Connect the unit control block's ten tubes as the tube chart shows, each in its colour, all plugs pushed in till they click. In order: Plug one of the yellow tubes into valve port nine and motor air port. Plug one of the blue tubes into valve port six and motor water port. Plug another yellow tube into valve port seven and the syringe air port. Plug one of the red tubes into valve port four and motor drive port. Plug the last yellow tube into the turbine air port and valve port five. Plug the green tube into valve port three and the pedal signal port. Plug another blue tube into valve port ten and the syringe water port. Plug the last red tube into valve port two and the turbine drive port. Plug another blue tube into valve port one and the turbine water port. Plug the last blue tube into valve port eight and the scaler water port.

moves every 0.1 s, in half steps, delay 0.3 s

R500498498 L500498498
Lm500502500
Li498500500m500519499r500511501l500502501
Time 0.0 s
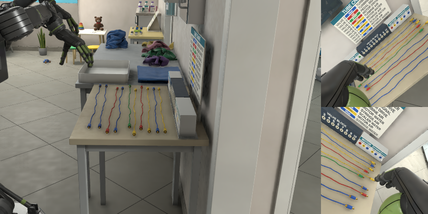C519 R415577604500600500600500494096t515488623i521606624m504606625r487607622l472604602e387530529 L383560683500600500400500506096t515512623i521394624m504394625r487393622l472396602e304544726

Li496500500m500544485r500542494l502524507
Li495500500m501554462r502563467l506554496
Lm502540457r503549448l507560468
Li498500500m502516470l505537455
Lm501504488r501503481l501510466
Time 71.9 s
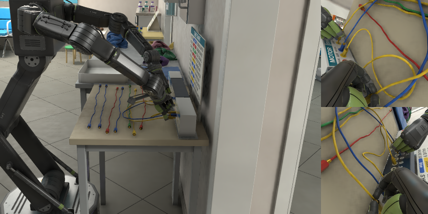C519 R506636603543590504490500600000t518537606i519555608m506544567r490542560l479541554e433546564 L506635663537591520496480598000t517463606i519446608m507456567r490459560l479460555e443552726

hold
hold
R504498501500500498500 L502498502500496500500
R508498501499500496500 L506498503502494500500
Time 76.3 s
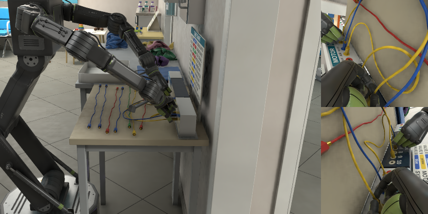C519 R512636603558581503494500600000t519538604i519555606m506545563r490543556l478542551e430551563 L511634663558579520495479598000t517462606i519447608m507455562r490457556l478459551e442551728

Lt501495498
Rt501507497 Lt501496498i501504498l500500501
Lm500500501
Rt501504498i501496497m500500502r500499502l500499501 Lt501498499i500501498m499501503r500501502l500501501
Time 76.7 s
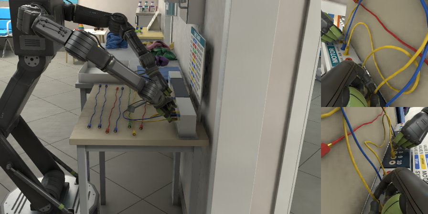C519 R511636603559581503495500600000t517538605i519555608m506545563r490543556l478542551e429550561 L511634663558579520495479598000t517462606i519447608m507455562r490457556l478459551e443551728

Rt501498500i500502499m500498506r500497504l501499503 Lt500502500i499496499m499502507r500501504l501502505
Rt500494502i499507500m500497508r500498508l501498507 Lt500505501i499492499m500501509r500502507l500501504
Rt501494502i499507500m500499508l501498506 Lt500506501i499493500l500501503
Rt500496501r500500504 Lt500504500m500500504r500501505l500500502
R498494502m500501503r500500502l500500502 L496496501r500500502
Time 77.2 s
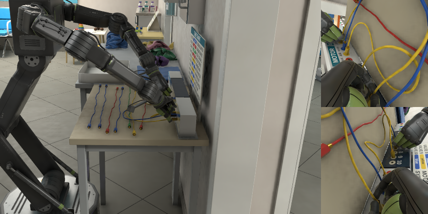C519 R511636603559581502495500600000t517538606i519556607m506545565r490541558l478541552e429550561 L511634663558579520495479598000t517463606i519445608m506456567r490458559l478460553e443551728

R496488503t500500499m500500502 L492490501r500500502l500500502
R492480501500502500500r500500501l500500501 L488480502
R490480501500508500500i500499500 L485476508498492500500l500500502
R490482501500516500500 L478474513498484500500l501500501
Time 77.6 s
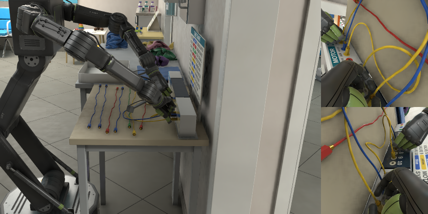C519 R510637603559581503495500600006t517532607i518562607m506543573r490540565l479539558e429550561 L511634663558579520495479598006t517468606i518438608m506457574r490460565l478460557e443551728

R490480499500524500500 L470472528498476498500l501500501
R486478500500532500500 L466472545495470497500
R482476498502536502500 L467476555495466497500
R480476501502536502500 L468480561495464497500
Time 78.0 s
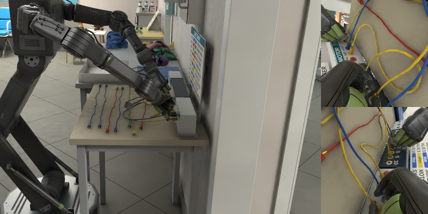C519 R509633602559581499502500600005t517532606i518562608m506543574r490540566l479539559e427547559 L508629664557579523490480597006t517468606i518438608m506457574r490460566l478461559e443548732

R482478498500534500500 L470486563495464497500e484510547
R479480497500534500500 L472490562495466497500e484508543
R477484495500536500500 L474492562495466497500e483510539
R475486495500536500500e498486498 L474494564496466499500e483508537
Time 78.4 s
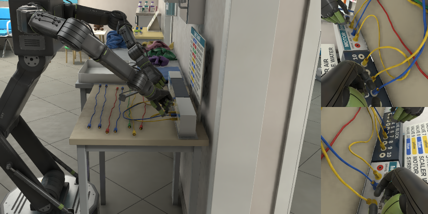C519 R506629602556582485527499596005t517532606i518562608m506543574r490540566l479539559e425539556 L501624676552579534466483592006t517468606i518438608m506457574r490460566l479461559e440550745

R475488497500536502500e493498493 L474498564496466499500
R473490498500536502500e493510493 L474498564497466496500
R471492498500534500500e493516493 L477498566497466496500
R471496496500534500500e495520497 L477500566496466499500
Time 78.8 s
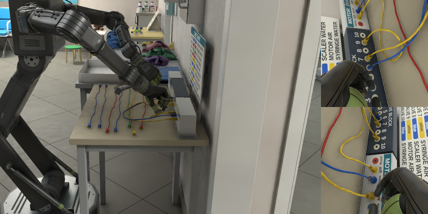C519 R501626600550582471551499586005t517532606i518562608m506543574r490540566l479539559e425534555 L495623690543579543442488581006t517468606i518438608m506457574r490460566l479461559e435551755

R473496496500536500500e498522498 L476500564496466499500
R471500496500536502500e500530502 L476502564497466496500
R473502496500536502500e505524505 L477504566497464496500
R473504496502536500500e512518513 L477504566495464497500
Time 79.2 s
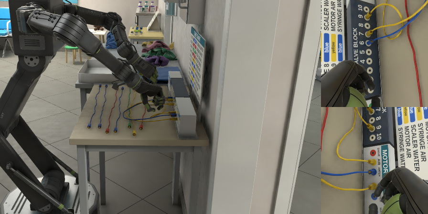C519 R496624599540582459572499569005t517532606i518562608m506543574r490540566l479539559e423537553 L490623705533580550423491564006t517468606i518438608m506457574r490460566l479461559e431553763

R475506497500534500500e516512516 L479504565495466497500
R475508497500534500500e519514520 L479506565496466499500
R477510497500536500500e519516520 L479506565496466499500
R477512497500536500500e522520525 L478508563498466498500
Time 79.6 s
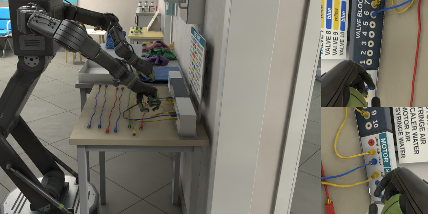C519 R490625597526583451589499546005t517532606i518562608m506543574r490540566l479539559e423542554 L484624719521581555409495541006t517468606i518438608m506457574r490460566l479461559e426555770

R479514497500536500500e522516525 L478512563497466496500
R484516498500534500500 L480514561495466497500
R488516498500528502500 L484514547498474498500
R492510499500520500500 L488516530500482498500
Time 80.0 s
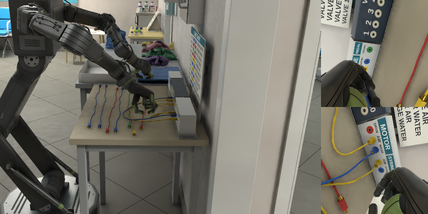C519 R484628596512583446598500521005t517532606i518562608m506543574r490540566l479539559e427545558 L479626733508582556401498517006t517468606i518438608m506457574r490460566l479461559e420557775

R496504501500510500500 L492508513500490498500
hold
L498498500
hold
